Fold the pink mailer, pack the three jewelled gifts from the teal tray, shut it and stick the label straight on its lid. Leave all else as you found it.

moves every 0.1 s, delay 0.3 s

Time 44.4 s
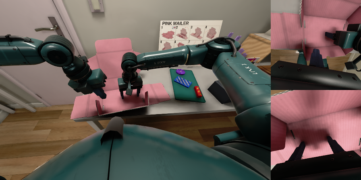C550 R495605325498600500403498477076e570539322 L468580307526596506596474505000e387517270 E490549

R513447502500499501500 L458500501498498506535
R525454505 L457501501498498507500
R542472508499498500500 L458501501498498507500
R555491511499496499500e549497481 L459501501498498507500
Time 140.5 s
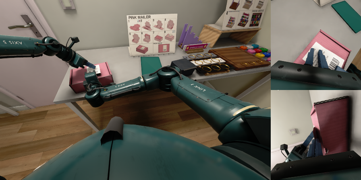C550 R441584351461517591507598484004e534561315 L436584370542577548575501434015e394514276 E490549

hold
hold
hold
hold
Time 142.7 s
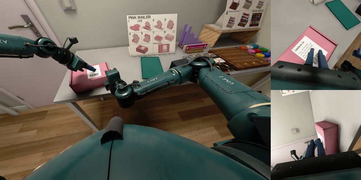C550 R468576341451524584512597480010e563554321 L441582357542578547575500433015e392505269 E490549

hold
hold
L500505500
L500506500
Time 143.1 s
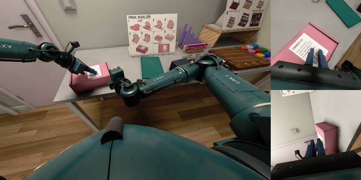C550 R471575340450524583513597479010e568553321 L441585357542578547575500433015e392506270 E490549

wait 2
R500501501500500500540 L500496500499500500535
L498485499
L489471495
R500499500 L476464490
L461469484
L451477480e472506462
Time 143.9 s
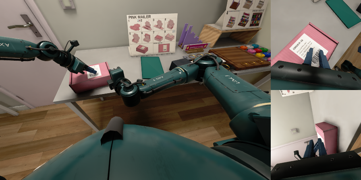C550 R471576340450524583513597479020e568553320 L441583356542578547575500433025e392505269 E490549

L447481478e472512461
L448482479
L457485482
L467489487
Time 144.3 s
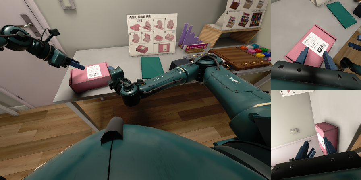C550 R471575341450524583512597479050e568553320 L426570350542578547575500433050e384503256 E490549

L482494493
hold
L500500500
hold
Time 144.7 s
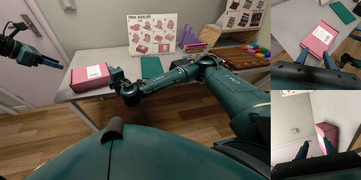C550 R471576341450524583512597479050e568553321 L408564342542578547575500433050e377507243 E490549

hold
hold
hold
hold
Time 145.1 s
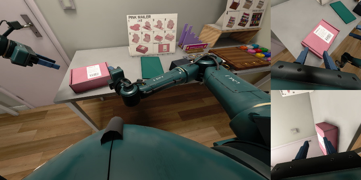C550 R471576341450524583512597479050e568553320 L407563342542578547575500433050e377507242 E490549

hold
hold
hold
hold
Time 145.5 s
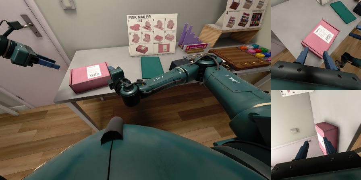C550 R471576341450524583512597479050e568553320 L407563342542578547575500433050e377507242 E490549

done
